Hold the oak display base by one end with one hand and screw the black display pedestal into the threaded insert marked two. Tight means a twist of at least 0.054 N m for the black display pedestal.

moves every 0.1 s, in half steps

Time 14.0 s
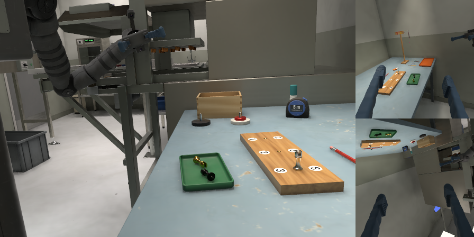C513 R421485342574507567434491574124e307521328 L475485477527507404407527476124e385521534

R500500500500500500483
R522518518503498514500 L511518477504502501500
R556548543510496535467 L528546441510502506500
R590572564512498555500 L547572408516504509500
R608586575512502563460e592492415 L561584393519504510500
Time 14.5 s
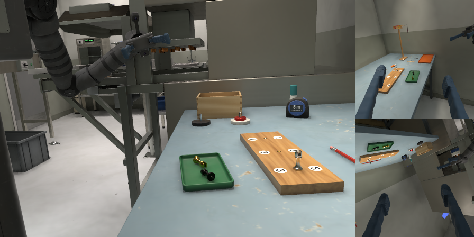C513 R431492349570517569435474572101e311520322 L480492467524513404406526479124e388521534

R615588575506508566463e618494419 L571586393521506510500
R620588572501512563475e638500431 L579584395523506511500
R625586565495520561500e656502448 L589582399523504511500e614498486
R628584560492526557484e669506467 L596580405525504511500e622494478
R632582553487534554500e678506490 L604578412525502511500e628490468
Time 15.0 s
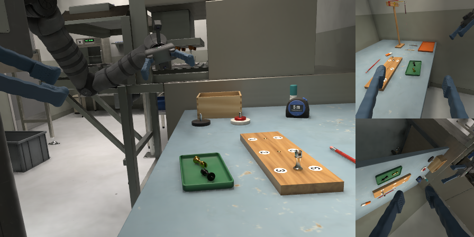C513 R453508362563543564456452576047e339520310 L495507448519527405403521487124e409521532

R635582548484538550484e684504509 L611578417527504512500e635482462
R638580542480546547500e686490517 L616576424527502512500
R637576538477552544491e686462507 L622574429527504512500
R626566532476554538500e678416473 L625570436527502512500
R607556522476552530500e670366443 L627568442529502512500
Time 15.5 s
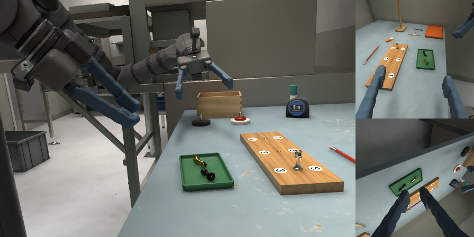C513 R483526373559573535502456590023e377516311 L521524431511546412401513495124e437516522

R590548509478550523500e662328436 L624568448532502514500
R578544499478550519500e655316458 L621568455532502514500
R574542492477554517500e653322499 L617570462534504513500
R573542488475560518500e655336544 L608572468536504513500
R570538485473566516500e647360583 L593570474533502511500
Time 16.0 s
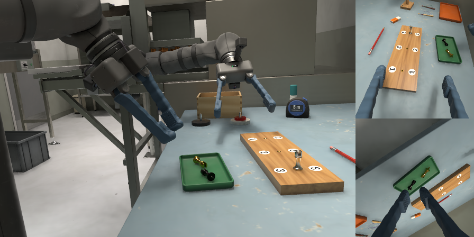C513 R499535374554584500541473587023e409482306 L545539422502565424400503500124e463503503

R561532481470570515500e635384612 L569562479524500509500
R549526481470572511500e619400632 L546550484
R537522484469572509500e604412647 L525530491
R530522487468572505500e589426665
R525524491468570505500e572448681 L504504499
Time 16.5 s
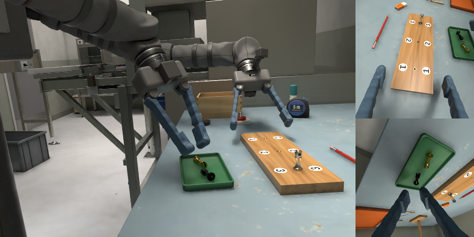C513 R508542371537583458580494559023e433462332 L552547420499571429400499500124e472494489

R523526495470564502500e551478679
R523530501478548501500e528512649
R518532506487528499500e511530606
R510526506494514499500
hold
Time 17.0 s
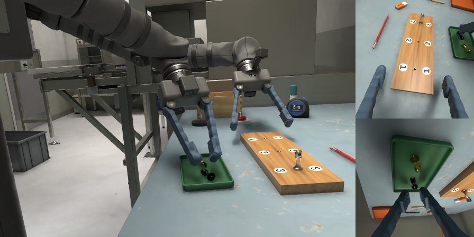C513 R512548371523577440593500536023e440462360 L552547420500571429400500500124e472494489

hold
hold
hold
R500512502
R501522504500498500493
R501528504
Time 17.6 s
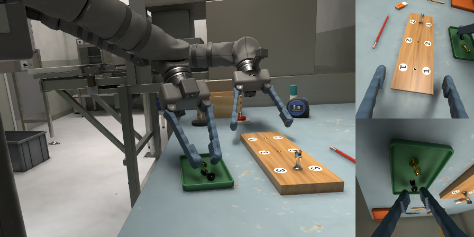C513 R512550371523577440593500536023e439464361 L552547420500571429400500500124e472494489

R500526502
R500522502
R500518502
hold
hold
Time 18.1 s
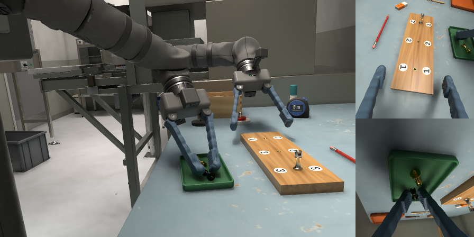C513 R512554372523576440593500536016e439467363 L552547420500571429400500500124e472494489

hold
R500502500500500500492
hold
hold
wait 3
R506476501509502494506 L500512500
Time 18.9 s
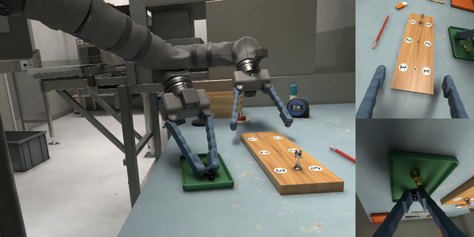C513 R512554372523576440593500536011e439467363 L552547420500571429400500500124e472494489

R513452503518504488500 L500522502
R519438504529508481500 L500530502
R522442506534510478500e498448423 L500532502
R524456507540512477500e493458422 L500528502
R524466509544514474500e490464424 L500522502500500500467
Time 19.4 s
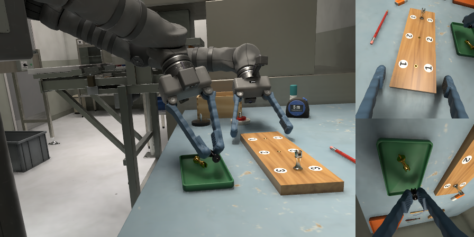C513 R515545372529582451594485531011e439459350 L552552420500571429400500500124e472494487

R525476511548516475500e483482422 L500514502
R527478512550516477500
R527482512551516479500
R528484514551516481500
R528486514551516483500
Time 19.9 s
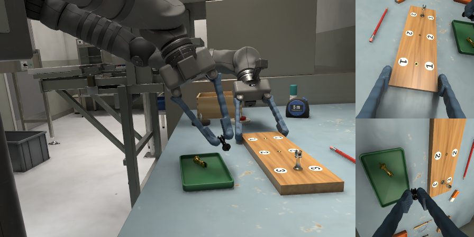C513 R521540375540589479592461509011e435459335 L552554420500571429400500500101e472494486

R526488515552516485500
R528490514552516485500
R526492515552516487500 L498500500
R526494515553516490500 L496500499
R526494515554516492500 L491500498
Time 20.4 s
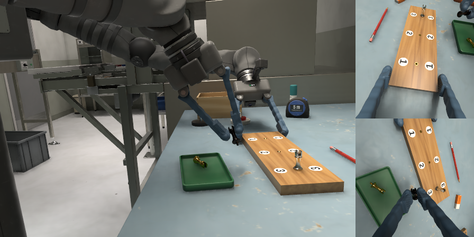C513 R526538379547588507588455482011e429468325 L552554420500571429400500500101e472495486

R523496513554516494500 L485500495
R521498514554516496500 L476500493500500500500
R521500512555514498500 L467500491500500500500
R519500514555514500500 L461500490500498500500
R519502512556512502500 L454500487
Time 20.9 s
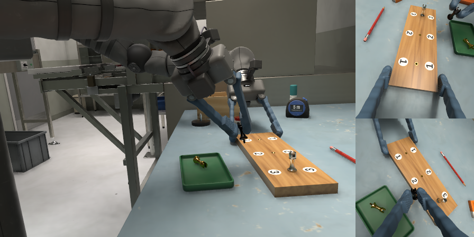C513 R531537382550580534584466457011e424479322 L548554419501571429400500498101e468500491

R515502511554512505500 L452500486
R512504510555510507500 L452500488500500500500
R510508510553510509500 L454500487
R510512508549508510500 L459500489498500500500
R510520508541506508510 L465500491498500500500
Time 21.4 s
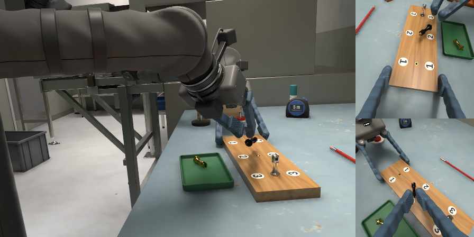C513 R533538384549565558581490443007e421489326 L538554416502571430400500497101e461507498

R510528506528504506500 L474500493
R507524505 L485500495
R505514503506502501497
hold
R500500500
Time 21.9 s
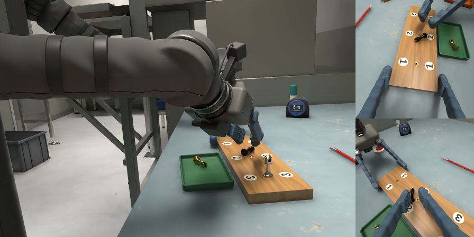C513 R535542385548558565580500440017e421492330 L535554416503571429400500496100e459509500

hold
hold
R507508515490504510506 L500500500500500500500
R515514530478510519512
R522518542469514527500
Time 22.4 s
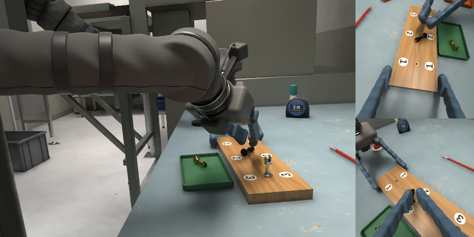C513 R536543386547563562579500439008e423490332 L535554416503571429400500496100e459509500

R523520540466516530515
R521516532469516525500
R518512527474512520500
R510506516482508512500
hold
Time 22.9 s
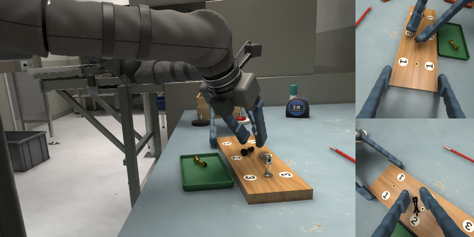C513 R539546393540581543573500432023e433480346 L535554416503571429400500496100e459509500

R500500502497502503500
hold
hold
hold
R502506500
R502512500500500500493
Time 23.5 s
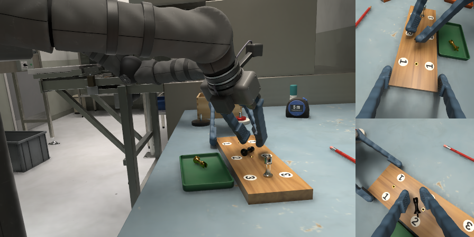C513 R539546394540582542573500431023e434479347 L535554416503571429400500496100e459509500

R500520500
R500522502
R500520500
R500516500
R500510500
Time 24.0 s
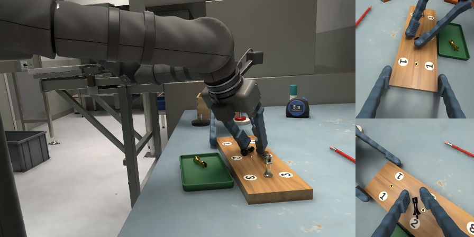C513 R540550394539582542573500431021e434480350 L535554416503571429400500496100e459509500

hold
hold
R498504500500500500494
hold
hold
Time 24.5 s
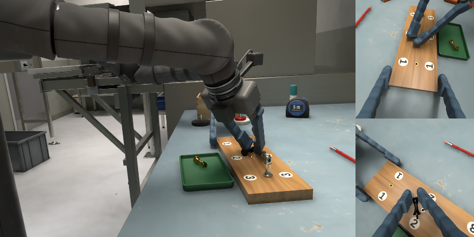C513 R540550394540582542573500431011e434480350 L535554416503571429400500496100e459509500

hold
R484484493498488502500
R468464484497474503500
R451454472495458503500
R437462467495446503500
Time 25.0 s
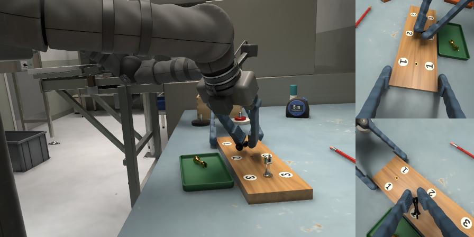C513 R534546391532583545582499443011e433479344 L535554416503570429400500496100e459509500

R426476461497440503500
R419488456499436504500
R415500455501436504500
R415508457503436503500
R421520458506436501500
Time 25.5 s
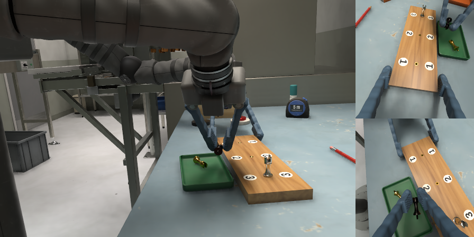C513 R518545382510584553598500483011e431476335 L535554416503570429400500496100e459509500

R428528462508438500500
R445534471506452501500
R459536480504470501500
R477532489
R489528494500494500500
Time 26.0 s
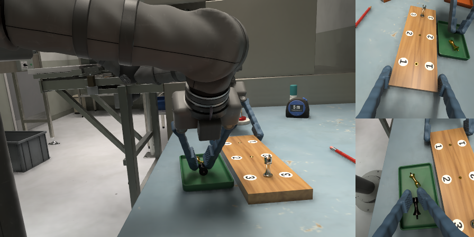C513 R509552377495582557600500509011e431477337 L535554416503570429400500496100e459509500

R496520499
R498516500
hold
hold
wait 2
R500500500500500500506
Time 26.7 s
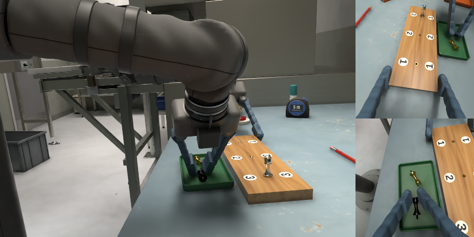C513 R509554377495582557600500509011e432478339 L535554416503571429400500496100e459509500

hold
R500502500
hold
hold
hold
R502502498490500500506
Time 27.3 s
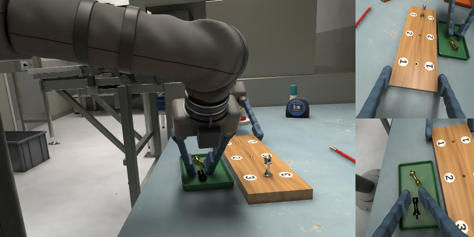C513 R509554377495582557600500509021e432478339 L535554416503571429400500496100e459509500

R501498494469500499500
R500498492450500497500
R500496490437500493500
R502496489433500494500
R500496490431500494500
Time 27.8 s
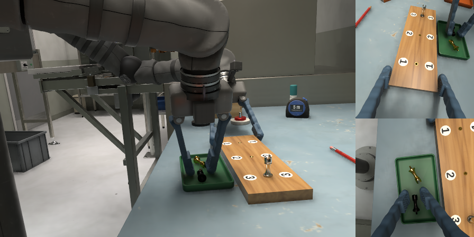C513 R509554375498597524600500509023e432473335 L535554416503571429400500496100e459509500

R502496489431500494500
R502494489431500494500
R502494489431500494500
R502492489431500494500
R501492487431500494500
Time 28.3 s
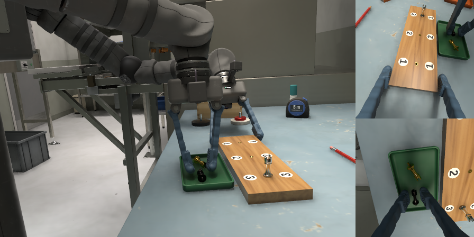C513 R509553373502597476600500509023e438465348 L535554416503571429400500496100e459509500

R501488487431500494500
R502488489437500493500
R503488493448500495500
R501492496462500496500
R500496500
